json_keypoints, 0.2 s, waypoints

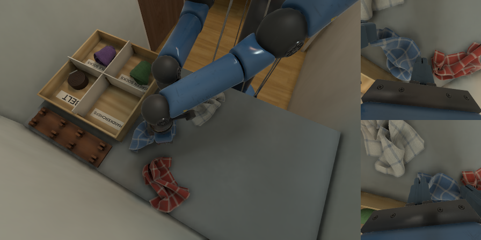R 430 -132 117, 0 8 -100, 84 54 5, 2. L 542 -111 115, 1 -1 -100, 80 59 0, 2. Base. Camera 665 47 731, -31 -22 -93, -49 87 -4
{"right": {"points": [430.0, -141.9, 236.5, 420.9, -138.1, 116.3, 439.5, -126.2, 117.3]}, "left": {"points": [541.0, -110.2, 235.1, 550.9, -104.6, 115.2, 533.5, -117.6, 115.1]}, "base": [0.0, 0.0, 0.000]}

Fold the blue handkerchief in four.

{"right": {"points": [425.4, -152.0, 256.7, 419.3, -152.8, 136.4, 433.6, -138.8, 137.3]}, "left": {"points": [533.8, -90.6, 260.1, 544.0, -84.5, 140.3, 529.3, -98.0, 140.0]}, "base": [-0.1, -0.3, 0.000]}
